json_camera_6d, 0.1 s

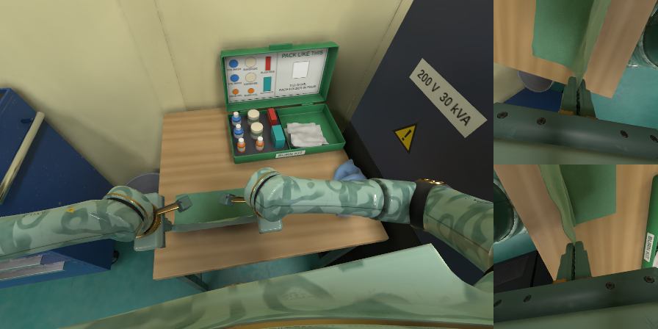R 45 124 581, 1 35 94, -14 -93 35, 2. L -202 155 564, 1 35 94, 15 92 -35, 2. Base. Head -11 56. Camera 687, 0 -56 -83
{"right": {"position": [0.045, 0.124, 0.581], "rotation": [-0.990, 0.138, -0.037, -0.142, -0.926, 0.350], "gripper": 0.002}, "left": {"position": [-0.202, 0.155, 0.564], "rotation": [0.989, -0.145, 0.042, 0.151, 0.924, -0.351], "gripper": 0.002}, "base": [0.000, 0.000, 0.000], "head": [-0.199, 0.980]}

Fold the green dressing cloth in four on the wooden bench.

{"right": {"position": [0.046, 0.132, 0.578], "rotation": [-0.990, 0.138, -0.033, -0.141, -0.932, 0.335], "gripper": 0.004}, "left": {"position": [-0.202, 0.162, 0.563], "rotation": [0.988, -0.146, 0.039, 0.151, 0.931, -0.331], "gripper": 0.004}, "base": [0.000, 0.000, 0.000], "head": [-0.198, 0.980]}
